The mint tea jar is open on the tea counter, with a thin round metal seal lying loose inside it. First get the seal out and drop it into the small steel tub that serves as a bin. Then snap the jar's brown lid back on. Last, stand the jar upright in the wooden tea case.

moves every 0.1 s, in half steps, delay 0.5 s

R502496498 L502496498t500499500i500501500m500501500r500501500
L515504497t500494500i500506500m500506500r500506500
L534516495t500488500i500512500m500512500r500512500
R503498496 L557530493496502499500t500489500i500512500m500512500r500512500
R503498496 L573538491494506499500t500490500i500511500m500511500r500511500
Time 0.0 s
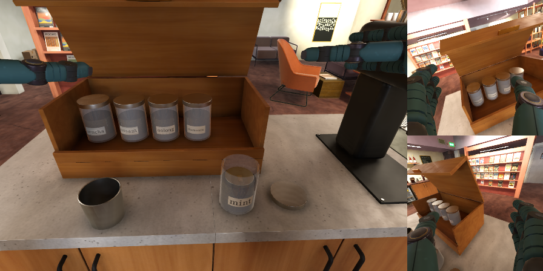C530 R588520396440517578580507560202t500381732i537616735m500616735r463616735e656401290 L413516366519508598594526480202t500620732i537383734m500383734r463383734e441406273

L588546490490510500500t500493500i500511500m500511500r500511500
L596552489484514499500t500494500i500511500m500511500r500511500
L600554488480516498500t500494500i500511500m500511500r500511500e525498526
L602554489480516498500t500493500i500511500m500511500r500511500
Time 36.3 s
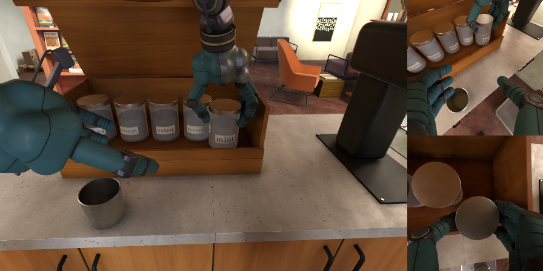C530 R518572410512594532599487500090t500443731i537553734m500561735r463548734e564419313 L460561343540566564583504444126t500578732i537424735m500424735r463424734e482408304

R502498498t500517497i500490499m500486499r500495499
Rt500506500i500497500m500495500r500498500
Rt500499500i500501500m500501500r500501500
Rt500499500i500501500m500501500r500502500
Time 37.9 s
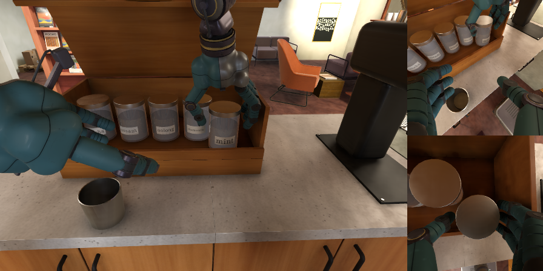C530 R518573410512594532599487500121t500427732i537572735m500576735r463571735e563419313 L460561343540566564583504444126t500578732i537424735m500424735r463424734e482409304

R498446469
R502438462e510464473
R507436455e513460468
R517438446e522456464
R529446441e528456465
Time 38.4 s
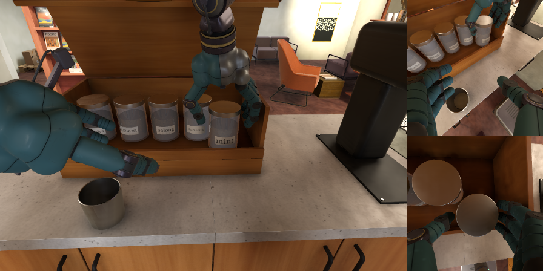C530 R518569407512594533599487500118t500426732i537572735m500572735r463571735e564415310 L460561343540566564583503444126t500578732i537424735m500424735r463424734e482409304

R532454443e527460467
R531460449e524468472
R525468458e521478480
R519476469e515488489
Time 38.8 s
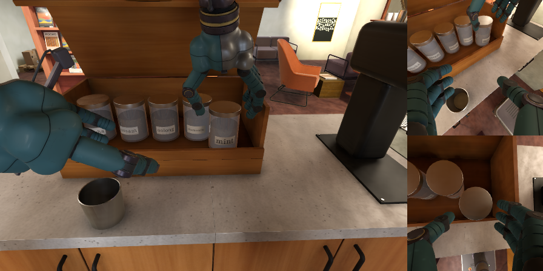C530 R518556399511594533599488501118t500426732i537572735m500572735r463571735e568404301 L460561343541566564583503444126t500578732i537424735m500424735r463424734e482409304

R512486482e504498499
Re499506506
hold
hold
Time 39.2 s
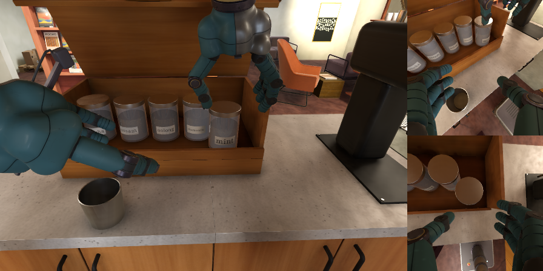C530 R524547388511594534599488501118t500426732i537572735m500572735r463571735e575395292 L460561343541566564583503444126t500578732i537424735m500424735r463424734e482409304

hold
hold
hold
hold
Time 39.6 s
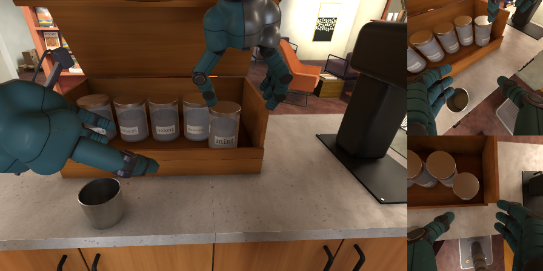C530 R525545385512594533599488501118t500426732i537572735m500572735r463571735e576394291 L460561343540566564583504444126t500578732i537424735m500424735r463424734e482409304

hold
hold
hold
hold
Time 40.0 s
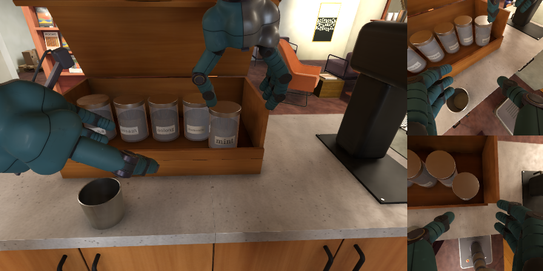C530 R525545385512594532599487500118t500426732i537572735m500572735r463571735e576394291 L460561343540566564583504444126t500578732i537424735m500424735r463424734e482409304

hold
hold
hold
hold
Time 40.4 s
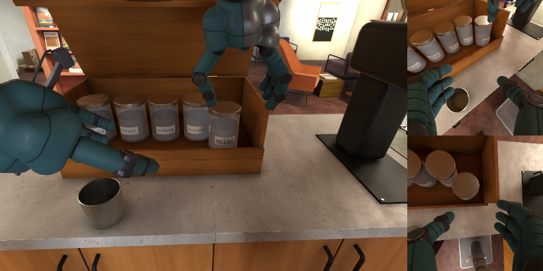C530 R525545385512594532599487500118t500426732i537572735m500572735r463571735e576394291 L460561343540566564583504444126t500578732i537424735m500424735r463424734e482409304

hold
hold
hold
hold
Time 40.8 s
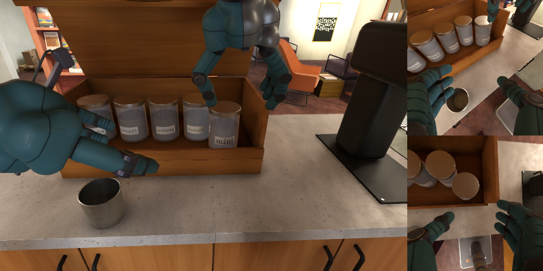C530 R525545385512594532599487500118t500426732i537572735m500572735r463571735e576394291 L460561343540566564583504444126t500578732i537424735m500424735r463424734e482409304

done
